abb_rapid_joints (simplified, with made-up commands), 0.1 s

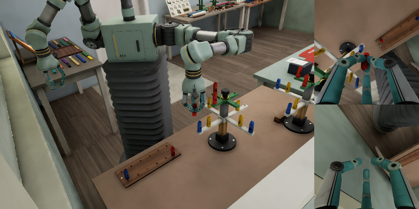R joints 151 -17 145 126 29 53 39, 369 -298 364, 0 0 -100, 37 93 0, 26, tips 0 -21 146, 18 10 146, -19 10 147. L joints 92 66 -85 114 -127 119 -44, 429 353 286, 0 0 -100, 61 -79 0, 6, tips 0 9 145, 11 -5 146, -11 -6 146. Torso joints 417. Base. Camera 1203 400 829, -81 -21 -55, -18 98 -10
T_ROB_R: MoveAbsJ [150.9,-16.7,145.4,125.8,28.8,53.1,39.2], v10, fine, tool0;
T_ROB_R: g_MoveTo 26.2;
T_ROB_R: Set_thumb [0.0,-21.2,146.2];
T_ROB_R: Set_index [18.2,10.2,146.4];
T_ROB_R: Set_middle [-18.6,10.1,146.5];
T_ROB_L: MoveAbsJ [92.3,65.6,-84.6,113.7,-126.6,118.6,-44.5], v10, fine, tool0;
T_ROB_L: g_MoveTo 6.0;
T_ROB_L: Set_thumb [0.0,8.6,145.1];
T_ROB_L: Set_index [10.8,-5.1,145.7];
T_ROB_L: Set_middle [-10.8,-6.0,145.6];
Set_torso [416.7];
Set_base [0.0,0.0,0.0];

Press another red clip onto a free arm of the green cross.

T_ROB_R: MoveAbsJ [150.8,-16.7,145.3,125.7,28.7,53.2,39.2], v10, fine, tool0;
T_ROB_R: g_MoveTo 25.8;
T_ROB_R: Set_thumb [0.0,-21.3,146.2];
T_ROB_R: Set_index [18.2,10.4,146.4];
T_ROB_R: Set_middle [-18.8,10.3,146.7];
T_ROB_L: MoveAbsJ [99.2,72.4,-86.3,111.3,-126.8,125.4,-55.1], v400, fine, tool0;
T_ROB_L: g_MoveTo 0.0;
T_ROB_L: Set_thumb [0.0,-5.1,137.2];
T_ROB_L: Set_index [-10.2,3.9,132.7];
T_ROB_L: Set_middle [10.1,2.1,132.6];
